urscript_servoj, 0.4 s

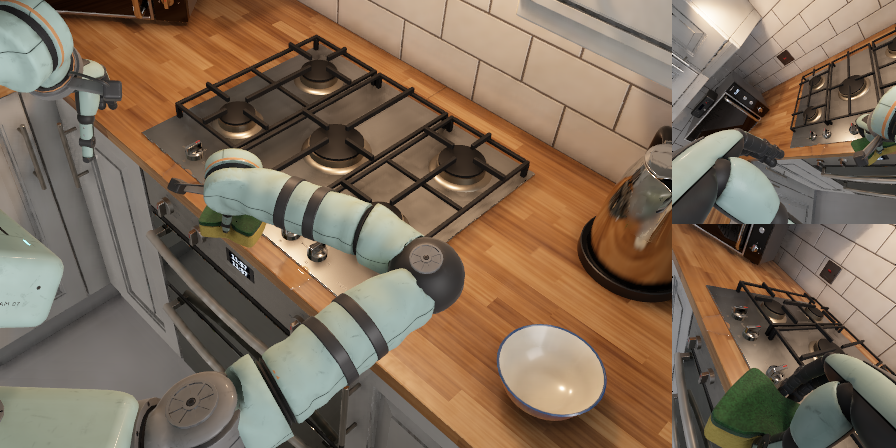R joints 97 81 -70 123 94 -86 116, 530 -203 996, 6 23 -97, 96 -28 -1, 37, tips 12 12 105, 18 61 106, 3 62 106. L joints 162 35 -87 79 150 -113 114, 399 -77 1270, 0 0 -100, -100 0 0, 81, tips 13 10 103, 18 -89 104, 3 -90 105. Torso joints 173. Camera -288 -360 1827, 70 -1 -72, 2 -100 3
servoj([1.6963, 1.4185, -1.2244, 2.1549, 1.6340, -1.5074, 2.0261]) # right
rq_move(137) # right
set_thumb([0.012, 0.012, 0.105]) # right
set_index([0.018, 0.061, 0.106]) # right
set_middle([0.003, 0.062, 0.106]) # right
servoj([2.8192, 0.6161, -1.5244, 1.3764, 2.6184, -1.9756, 1.9944]) # left
rq_move(0) # left
set_thumb([0.013, 0.010, 0.103]) # left
set_index([0.018, -0.089, 0.104]) # left
set_middle([0.003, -0.090, 0.105]) # left
set_torso([0.173])

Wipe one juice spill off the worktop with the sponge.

servoj([1.7571, 1.0794, -1.2637, 1.8340, 1.5871, -1.5797, 2.0761]) # right
rq_move(185) # right
set_thumb([0.013, 0.020, 0.105]) # right
set_index([0.017, 0.057, 0.104]) # right
set_middle([0.003, 0.058, 0.106]) # right
servoj([2.8199, 0.6152, -1.5241, 1.3762, 2.6188, -1.9751, 1.9952]) # left
